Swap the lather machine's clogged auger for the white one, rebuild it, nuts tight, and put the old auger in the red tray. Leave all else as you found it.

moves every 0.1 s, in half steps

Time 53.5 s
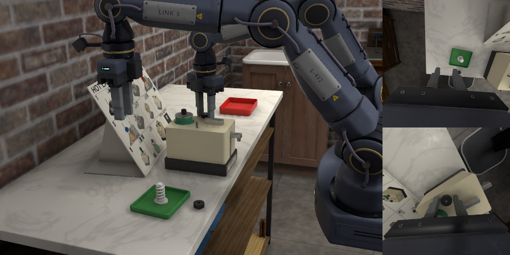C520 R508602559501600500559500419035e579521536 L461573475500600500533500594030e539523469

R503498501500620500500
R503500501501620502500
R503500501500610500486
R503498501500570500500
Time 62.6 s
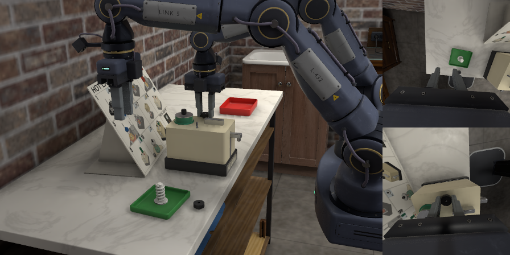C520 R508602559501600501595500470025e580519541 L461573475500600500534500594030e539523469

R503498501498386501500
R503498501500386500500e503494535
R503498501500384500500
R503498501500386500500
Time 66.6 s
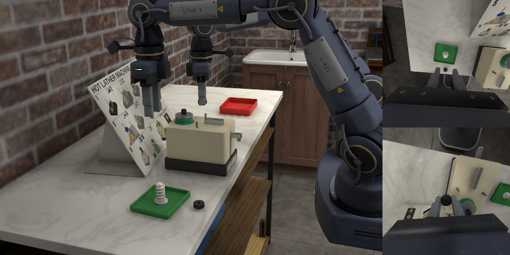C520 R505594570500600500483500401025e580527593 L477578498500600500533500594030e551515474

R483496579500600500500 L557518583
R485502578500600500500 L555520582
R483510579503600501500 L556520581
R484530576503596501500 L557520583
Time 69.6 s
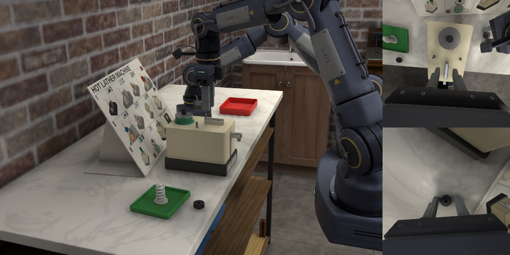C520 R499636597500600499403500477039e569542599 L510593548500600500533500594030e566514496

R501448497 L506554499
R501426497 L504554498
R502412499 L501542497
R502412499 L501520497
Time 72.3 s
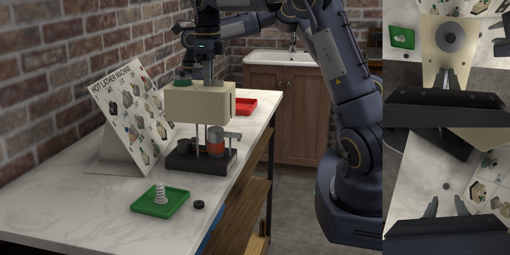C520 R499607596500600499403500477039e576532596 L510573547501600500534500594012e567513493

R505452488501512502524 L491470466
R512442467501538502500 L480486436
R519446442500566500500 L470490409499500503500e502486456
R523462427499584498500 L466492396e501486450
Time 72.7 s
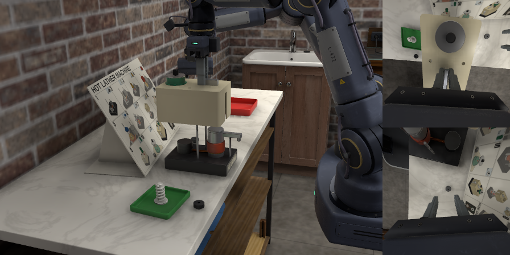C520 R501596588500600500401500512043e579527591 L505571532500600500534500594012e567510486

R525478423500592500500 L465494394e497488447
R526490425502592499500 L463496395e494490451
R528494424499594498500 L464496393e494494454
R527496422500594500500 L464496393
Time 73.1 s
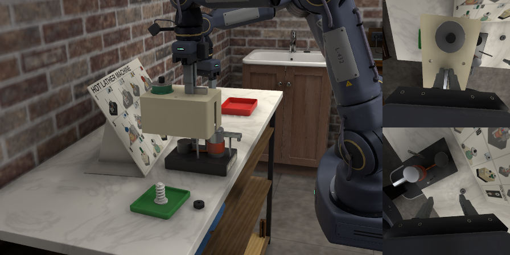C520 R507594572500600500431500572063e583520583 L497570510500600500534500594012e566508474

R527498422500594500500 L465496394
R527500422500594500500 L466496398
R526502425500594500500 L466498396
R525506428500590500500 L466498396
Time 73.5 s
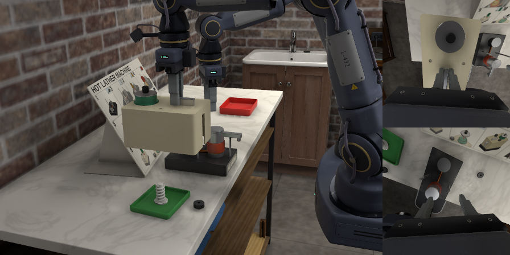C520 R512594555500600501493499600063e586515573 L489570487500600500534500594012e564508466

R525512432498586501500 L465498394
R520520451498564501500 L466502396
R512522471500538500500 L467510400
R507516487499518498500 L468528406
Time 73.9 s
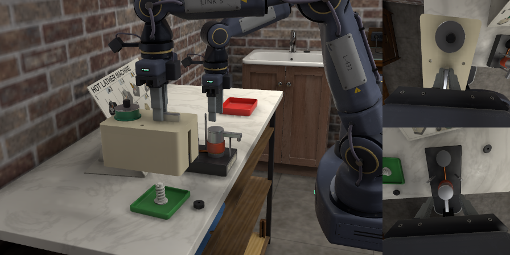C520 R515598546500600501533499594063e587514566 L481573465500600500534499594012e560510460

L471550416
L481574442e470514500
L491592471
L500600491
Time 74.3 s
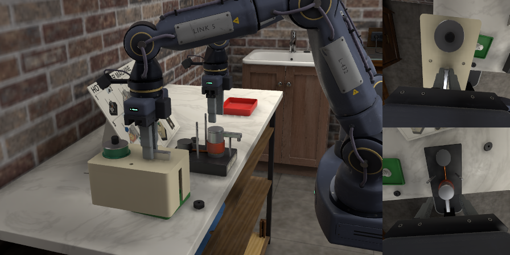C520 R515599546500600500534500594063e586514566 L477591454500600500534500594012e554513459

L502604499
L504592503
L504580503
L504554503
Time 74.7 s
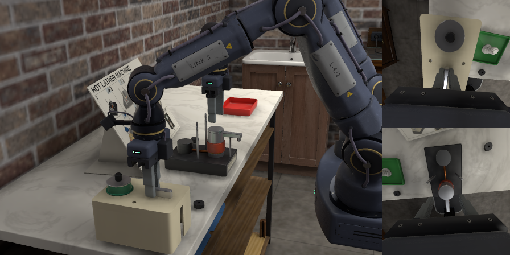C520 R515599546500600500534500594063e586514566 L477610454500600500533500594012e548516460

L504532503500500500517
L504512503
hold
L503500501
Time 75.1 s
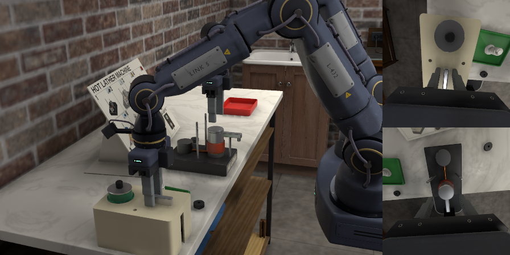C520 R515599546500600500534500594063e586514566 L477613454500600500534500594029e546518461

hold
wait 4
R504498503 L502496504
L503496505
R504500503
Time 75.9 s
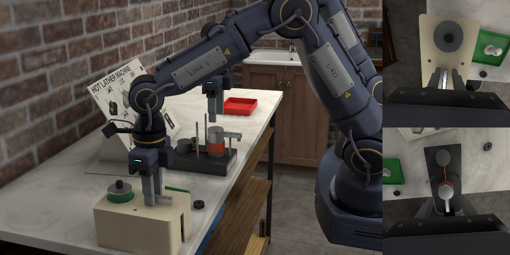C520 R515599546500600500534500594063e586514566 L477613455500600500533500594029e546518461

hold
hold
R500516500 L503480501
R498536501 L503460501
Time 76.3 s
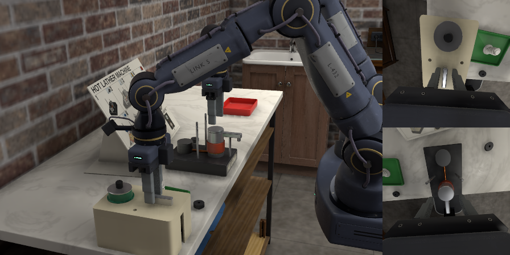C520 R515601546500600500534500594063e586514566 L477611455500600500534500594029e547517461

R501548502 L503444501
R503550501501498502500 L502438499
R502542499 L503444501
R503530501 L503458501
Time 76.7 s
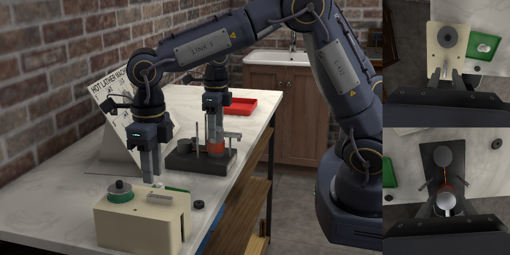C520 R515611546500600501533499594063e582516565 L477599455500600500534500594029e551515459

R503514501 L503478501
R503504501
L503498501
R503498501498500501460
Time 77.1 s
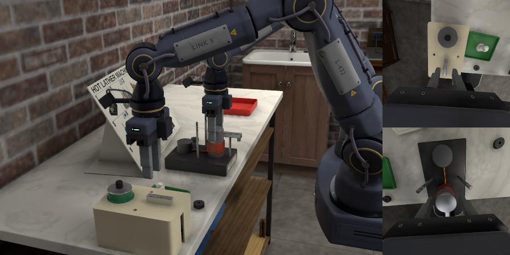C520 R515613546500600500533500594063e581517565 L477597455500600500534500594029e552514459

R503498501498500501460
R503498501500500500460
hold
hold
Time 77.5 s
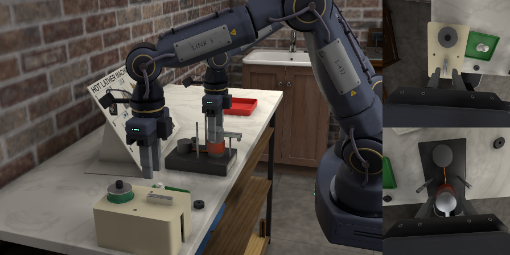C520 R515612546500600500533500594063e581517566 L477598455500600500534500594029e552514459

hold
hold
R503498501500500500460
R503500501500500500460
R503500501500500500490
R503500501500500500490
R503500501500500500490
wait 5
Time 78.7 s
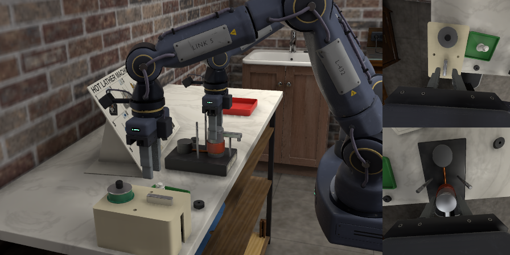C520 R515612546500600500533500594047e581517565 L477598455500600500534500594029e551514459

R503484501 L515500528500500500523
R503470501 L527500560e519488519
R503458501 L536500585e526486527
R501452502 L541502598e526486527
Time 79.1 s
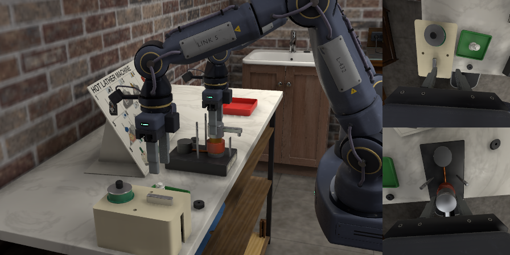C520 R515607546500600500533500594047e583516566 L481598465500600500534500594051e555512462

R501436511 L545504603e526488527
R505424527 L546502605e522490529
R509432556 L545502607e519492533
R512456587 L543504604e516496535
